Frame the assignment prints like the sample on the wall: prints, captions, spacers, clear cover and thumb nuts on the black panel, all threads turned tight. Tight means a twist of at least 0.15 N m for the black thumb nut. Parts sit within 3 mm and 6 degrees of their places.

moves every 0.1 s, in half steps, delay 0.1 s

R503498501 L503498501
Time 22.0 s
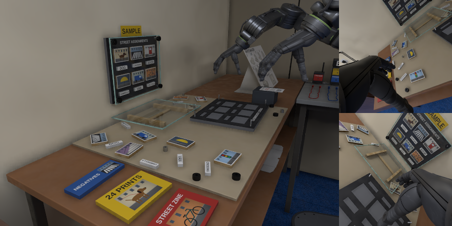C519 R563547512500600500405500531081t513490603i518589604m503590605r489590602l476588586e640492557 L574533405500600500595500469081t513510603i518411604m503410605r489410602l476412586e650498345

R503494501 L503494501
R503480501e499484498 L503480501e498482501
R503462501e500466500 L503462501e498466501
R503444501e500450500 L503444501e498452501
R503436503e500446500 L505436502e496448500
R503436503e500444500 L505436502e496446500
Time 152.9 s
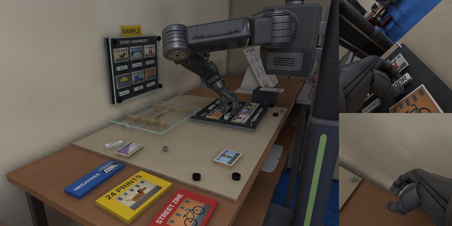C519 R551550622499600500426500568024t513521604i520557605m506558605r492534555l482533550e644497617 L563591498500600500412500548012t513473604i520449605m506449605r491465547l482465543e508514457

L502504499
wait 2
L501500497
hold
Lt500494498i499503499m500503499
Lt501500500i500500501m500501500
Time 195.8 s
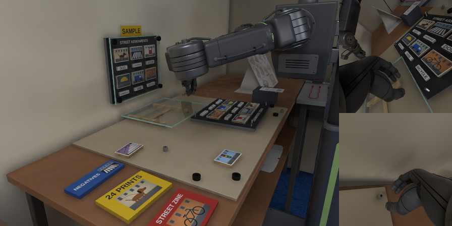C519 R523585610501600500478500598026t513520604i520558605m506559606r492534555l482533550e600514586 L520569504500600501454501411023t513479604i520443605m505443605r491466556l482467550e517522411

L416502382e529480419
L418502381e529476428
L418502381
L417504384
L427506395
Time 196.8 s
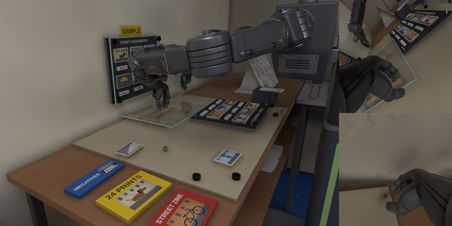C519 R522587610500600500479500598026t513520604i520558605m506559606r492534555l482533550e599515585 L494570468500600501454501411023t513479604i520443605m505443605r491466556l482467550e526517392

hold
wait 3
R504500500 L506498504
hold
hold
R503498501
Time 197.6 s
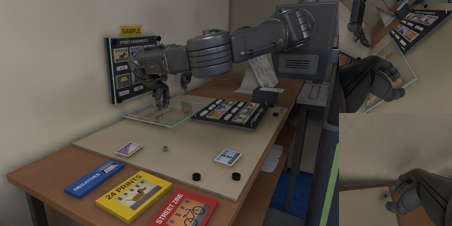C519 R522587610500600500479500598026t513520604i520558605m506559606r492534555l482533550e599515586 L494570469500600500454500411023t513479604i520443605m505443605r491466556l482467550e526517392

R503498501
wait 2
R497514508e484508488
R490528513
R490536513
R493532508
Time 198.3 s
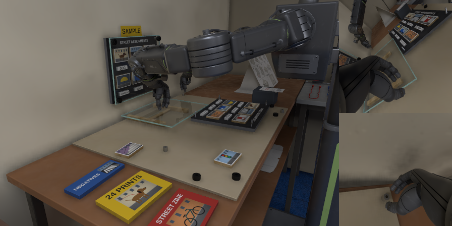C519 R521590611500600500479500598026t513520604i520558605m506559606r492534555l482533550e597517583 L494570469500600500454500411023t513479604i520443605m505443605r491466556l482467550e526517392

R499528503
R502524499t500503500i500497500m500497500
Rt500505500i500495500m500494500
R503508501i500495500
R503502501t500504500i500495500m500494500
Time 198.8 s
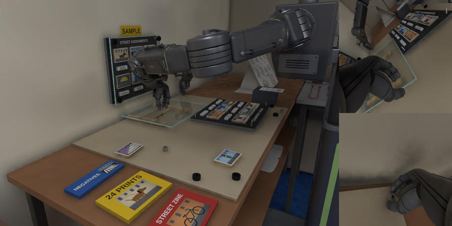C519 R520595612500600500479500598017t513524604i520554605m506554606r492534555l482533550e595520582 L494570469500600500454500411023t513479604i520443605m505443605r491466556l482467550e526517392

Rt500504500i500495500m500494500
Rt500504500i500495500
Rt500501500i500498500m500499499
Rt500504499i499499499m499497498
Rt501509497i499497498m499495497r500500498l501500498
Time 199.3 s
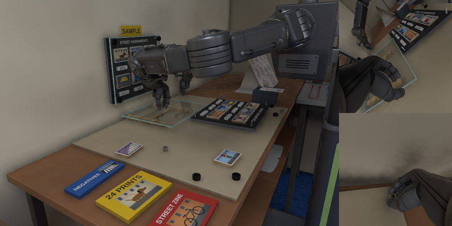C519 R520595612500600500479500598011t513526605i520549605m506550605r492534555l482533550e595520582 L494570469500600500454500411023t513479604i520443605m505443605r491466556l482467550e526517392

Rt501512496i499495498m499494497
R503496501t500507497i499497499m500496498r500500497
R503480501t500506498l501500498
R504464494500498500500r500500498
R505450467500480500500r500500498l500500498
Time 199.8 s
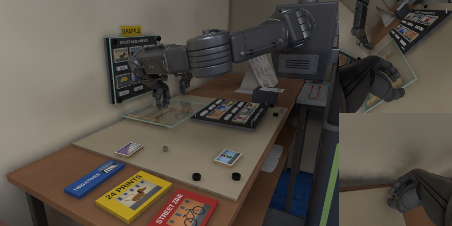C519 R520593612500600500479500598009t513527604i519549605m505550605r492534552l483533547e596519582 L494570469500600500454500411023t513479604i520443605m505443605r491466556l482467550e526517392

R507446433500458500500e538452536
R510450401500438500500r500500498l500500498e546448539
R514460380500424500500t499508498i500497499m500495498r500500498e544456535
R515470368500416500500t500509497i500496499r500500498l500501498e539466529
R516476364497412499500t500510497r500501498e529472520
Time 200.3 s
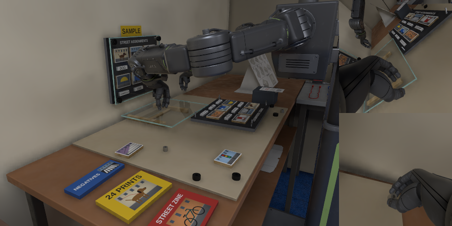C519 R522584593500600501442499582009t513527604i520548605m506550605r492533549l482533544e604510589 L494570469500600500454500411023t513479604i520443605m505443605r491466556l482467550e526516392

R515478362497412499500m499494498
R513480363497412499500l500501499
R515482362498412501500r499501499
R515484362498412501500e496482500
R513486363498410501500e485478491 Le498502501
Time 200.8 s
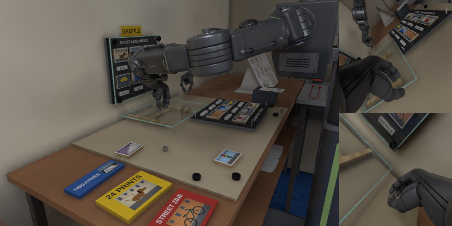C519 R524580566500600501406500534009t513528604i520548605m505550605r491535547l482535543e607506592 L494570469500600500454500411023t513479604i520443605m505443605r491466556l482467550e526516392

R513488363500410500500
R513490363499410498500
R515490362497412499500
R513492363498412501500e444466459
R515494362498412501500
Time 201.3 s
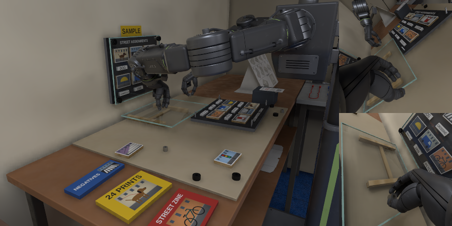C519 R526578538500600500404500473009t513528604i520548605m505550605r491535547l482535543e601500587 L494570469500600500454500411023t513479604i520443605m505443605r491466556l482467550e526516392

R513498363498412501500
R514502365498412501500
R511504372498418501500
R509506382498424501500
R509514404498438501500
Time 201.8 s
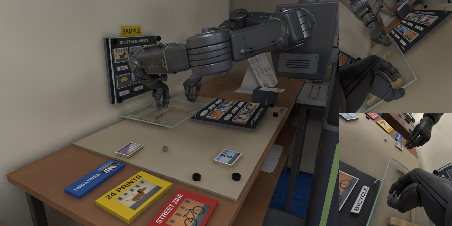C519 R528578512500600501435501424009t513528604i520548605m505550605r491535547l482535543e587497575 L494570469500600500454500411023t513479604i520443605m505443605r491466556l482467550e526516392

R510518425498452501500
R508516455498470501500
Rt499510497r500501500
Rt498506498i499498499m500495498
hold
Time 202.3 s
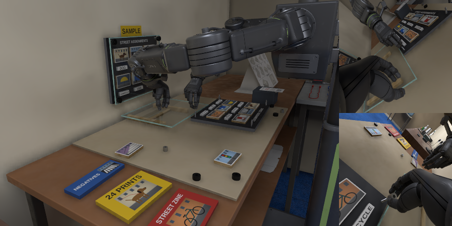C519 R528581502500600500453500412009t512528604i520548605m505550605r491536547l482535543e584505572 L494570469500600500454500411023t513479604i520443605m505443605r491466556l482467550e526516392

hold
Rt500507499
R504502500
R507510501
R508516503
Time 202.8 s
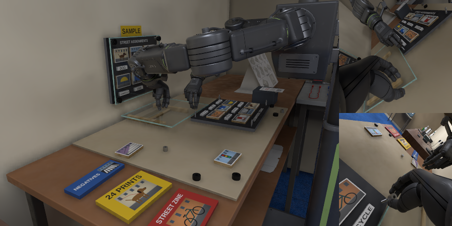C519 R529582502500600500453500412009t511527604i519548604m505550605r491536547l482535543e584505572 L494570469500600500454500411023t513479604i520443605m505443605r491466556l482467550e526516392

R508518503t501508498
R505514502t501508497
R503508501t501509497
Rm500494497
hold
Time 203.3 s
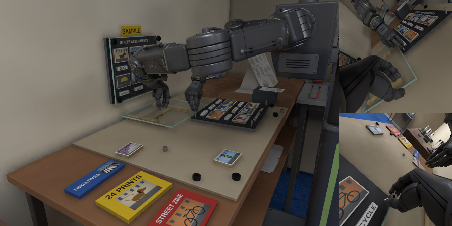C519 R529584502500600500453500412009t511528604i519548605m505550606r491536547l482535543e584507572 L494570469500600500454500411023t513479604i520443605m505443605r491466556l482467550e526516392

hold
hold
R504514500 L506506464t500501500i500499500m500499500
R504528500 L508516426
R504532500 L513526391i500499500m500499500
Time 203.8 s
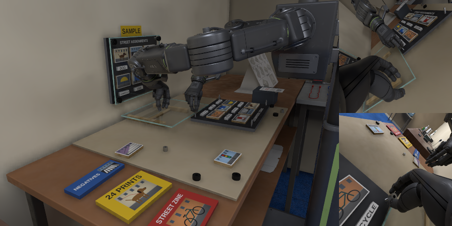C519 R529586503500600500453500412009t512528604i519548605m505550605r491536547l482535543e584508572 L494572464500600500454500411024t512479604i520442605m505442606r491466556l482467550e528515389

R504526498t501506498m500495498 L514534375
R503516501t500502500i500499500m500498500 L515542373
R503508501t500499500i500501500m500501500 L513552378
Rt500499500i500502500m500501500 L511560397
Rt500498500i500502500m500502500 L509562422
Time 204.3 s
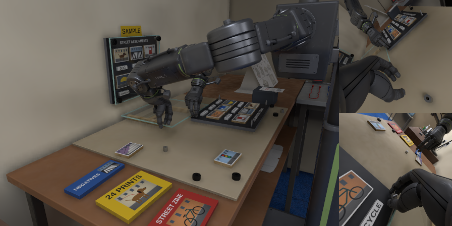C519 R529590502500600500453500412012t511526604i519549605m505551606r491536547l482535543e584511571 L496581440500600501454501411025t512479604i520442605m505442606r491466556l482467550e537511378

Rt500498500i500503500m500502500 L507546453
R503494501t500496500i500504500m500504500 L505526476
R503472501t500497500i500504500m500505499r500500501l500500501e498480501
R506446504t501498500i500504500r500499504l501498502e504458509
R521430523m500502500r500499503l500499504
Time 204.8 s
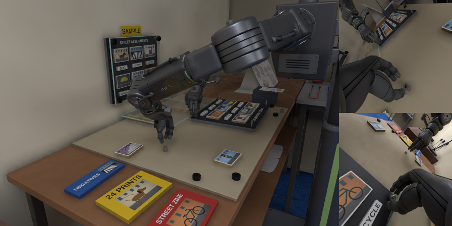C519 R529587503500600500453500412021t511522604i519555605m505557605r491535549l482534544e584508572 L497587434500600500454500411025t512479604i520442605m505442606r491466556l482467550e539512377

R543426547r500499505l500499503
R564438574r500499504
R579452594i500501501r500499504l500500501e589464581
R589464605r500500502l500500501
R593472610
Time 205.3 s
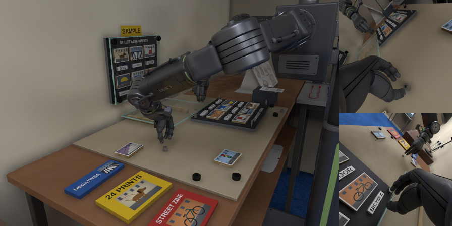C519 R541575517499600500453500412022t512522604i519557605m505557605r492534555l482533547e598499585 L497587434500600500454500411025t512479604i520442605m505442606r491466556l482467550e539512377

R596478611r500500501l501500501
R596482611l501500501e635502567
R596484611l500500501e638508554
R593488610l500500501e637508542
R585490602l500500501e629514530
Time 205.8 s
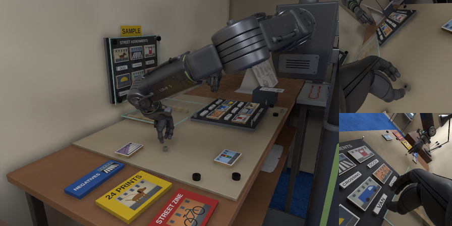C519 R559571539499600500453499412022t512522604i519557606m505557605r492534556l482533549e625499598 L497587434500600500454500411025t512479604i520442605m505442606r491466556l482467550e539512377

R574492587e612512520
R552496558
Rl500500501
R512500512
hold
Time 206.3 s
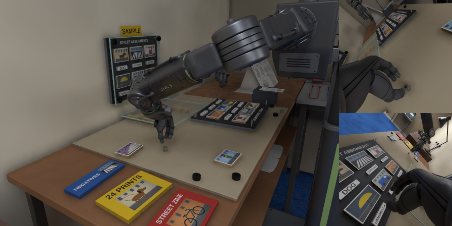C519 R569570550500600500453500412022t512522604i519557606m505557605r492534556l482533550e640501601 L497587434500600500454500411025t512479604i520442605m505442606r491466556l482467550e538511377

hold
hold
L504520500
L505540498
L505546498500502500500
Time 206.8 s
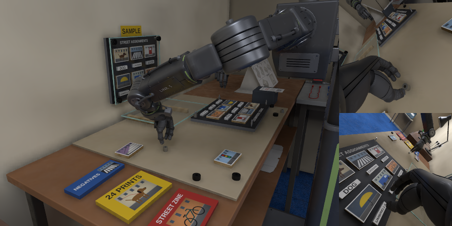C519 R569570550500600500453500412022t512522604i519557606m505557605r492534556l482533550e641501601 L497590434500600500454500411025t512479604i520442605m505442606r491466556l482467550e538512378

L504538498t500498500i500503500m500503500
Lt500495500i500505500m500506500
Li500505500
Lt500496500i500505500m500506500
L502500499t500497500i500505500m500506500
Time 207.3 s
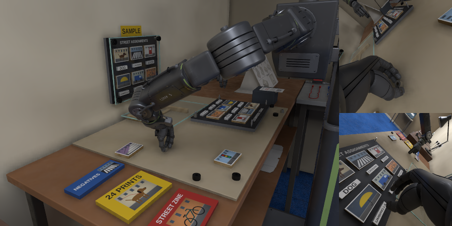C519 R569570550500600500453500412022t512522604i519557606m505557605r492534556l482533550e640501601 L497595434500600500453500412015t513475604i520447605m505448606r491466556l482467550e537514379

Lt500497500i500505500
Lt500499500i500501500m500501499
Lt500495499i500501499m500503498r500500499l500500499
Lt501491497i499503498m500505497r500500497l500500498
Lt501490497
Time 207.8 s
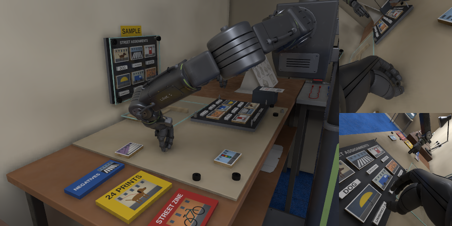C519 R569570550500600500453500412022t512522604i519557606m505557605r492534556l482533550e640501601 L497595433500600500453500412010t513473604i520451605m505450605r491466555l482467549e537514379

L503496501t500492498m500506498l501500498
L503480501t500494498r500500498l501500498
L508464503500502500500r500500498
L530450513500518500500t500493498m499505498r500500498l500500498
L557444525500538500500
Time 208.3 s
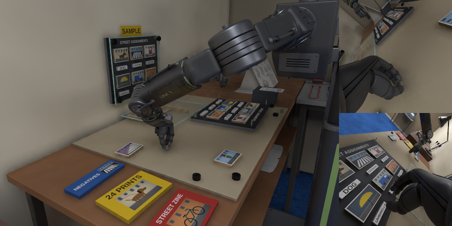C519 R568570550500600500453500412022t512522604i519557606m505557605r492534556l482533550e640501601 L499590434500600500451500413009t513473604i519452604m506451605r492466551l482467546e538512378

L583448539500560500500r500500498l500500498
R503500501 L603458548500574500500t500491498m500505498r500500498
L611466553500580500500t500490497i500504499m500506497r500499498l500499498
L616472553500584500500t500489497r500499498
L617476555500584500500
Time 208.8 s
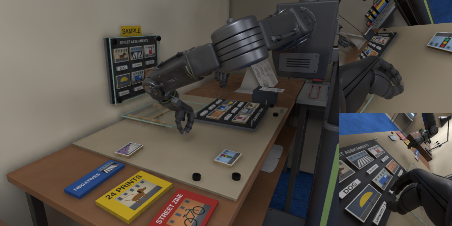C519 R569570551500600500453500412022t512522604i519557606m505557605r492534556l482533550e640501601 L518582443500600500416500445008t513472604i520452605m505451605r492466549l482466544e537511378

L619480556499584498500i499504499r500499499l500499499
L619482556499584498500e452518550
L619484556501584497500e439506569
L617486555500584500500e428494589
L616488553500584500500e423490611
